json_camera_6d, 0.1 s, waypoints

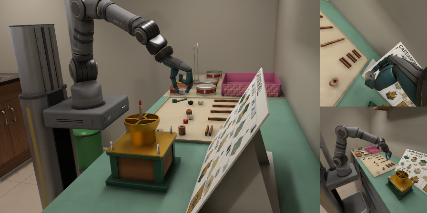R 73 -56 919, 5 96 29, 95 4 -30, 11, tips 13 23 104, 13 56 105, 6 38 52. Base. Camera 1203, -6 -96 -29
{"arm": {"position": [0.073, -0.056, 0.919], "rotation": [0.296, -0.290, 0.910, 0.954, 0.036, -0.299], "gripper": 0.011, "thumb": [0.013, 0.023, 0.104], "index": [0.013, 0.056, 0.105], "middle": [0.006, 0.038, 0.052]}, "base": [0.000, 0.000, 0.000]}

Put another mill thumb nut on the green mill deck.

{"arm": {"position": [0.073, -0.056, 0.920], "rotation": [0.296, -0.290, 0.910, 0.954, 0.036, -0.299], "gripper": 0.000, "thumb": [0.014, 0.033, 0.102], "index": [0.014, 0.047, 0.103], "middle": [0.006, 0.038, 0.052]}, "base": [0.000, -0.015, 0.000]}
